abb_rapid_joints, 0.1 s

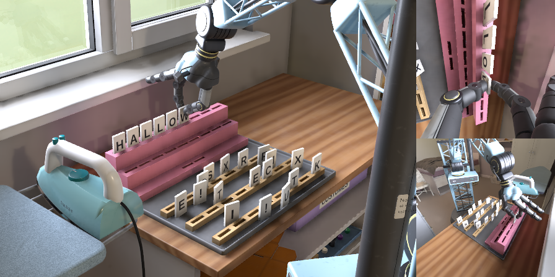R joints -10 45 10 76 2 40 -23, 912 279 156, 29 22 -93, 74 56 37, 2, tips 0 -8 175, 30 127 155, 0 17 180, -30 127 155. Torso joints 426. Camera -621 545 823, 88 -19 -44, -20 -98 2
MoveAbsJ [-10.0,45.1,9.5,75.6,1.9,39.8,-23.0], vmax, fine, tool0;
g_MoveTo 1.6;
Set_thumb [0.0,-7.6,175.1];
Set_index [30.3,126.9,154.9];
Set_middle [0.0,17.4,180.3];
Set_ring [-30.3,126.9,154.9];
Set_torso [425.9];

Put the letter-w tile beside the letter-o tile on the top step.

g_MoveTo 8.3;
Set_thumb [0.0,-16.6,174.1];
Set_index [30.3,127.5,154.3];
Set_middle [0.0,16.4,180.3];
Set_ring [-30.3,127.5,154.3];
